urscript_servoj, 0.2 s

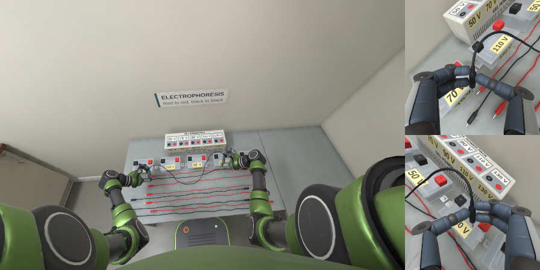R joints 17 -4 82 46 -88 -7, 517 -185 948, 70 40 -59, 67 -64 37, 6, tips 0 -13 128, 12 11 130, -12 11 130. L joints 36 0 75 39 -100 -23, 472 295 928, 68 -42 -60, -70 -62 -35, 7, tips 0 13 128, 12 -11 130, -12 -11 130. Torso joints 845. Base. Camera 103 -6 1838, 55 -5 -84, -9 -100 0
servoj([0.2978, -0.0674, 1.4395, 0.8054, -1.5420, -0.1145]) # right
rq_move(242) # right
set_thumb([0.000, -0.013, 0.128]) # right
set_index([0.012, 0.011, 0.130]) # right
set_middle([-0.012, 0.011, 0.130]) # right
servoj([0.6335, -0.0036, 1.3174, 0.6865, -1.7540, -0.4010]) # left
rq_move(241) # left
set_thumb([0.000, 0.013, 0.128]) # left
set_index([0.012, -0.011, 0.130]) # left
set_middle([-0.012, -0.011, 0.130]) # left
set_torso([0.845])
set_base([0.000, 0.000, 0.0000])

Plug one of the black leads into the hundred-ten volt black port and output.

servoj([0.2425, -0.0614, 1.3755, 1.0225, -1.3718, -0.1479]) # right
rq_move(255) # right
set_thumb([0.000, -0.009, 0.126]) # right
set_index([0.012, 0.008, 0.129]) # right
set_middle([-0.012, 0.008, 0.128]) # right
servoj([0.6307, -0.0171, 1.2742, 0.8907, -1.6857, -0.4096]) # left
rq_move(248) # left
set_thumb([0.000, 0.011, 0.127]) # left
set_index([0.012, -0.010, 0.130]) # left
set_middle([-0.012, -0.010, 0.130]) # left
set_base([0.000, 0.000, 0.0001])
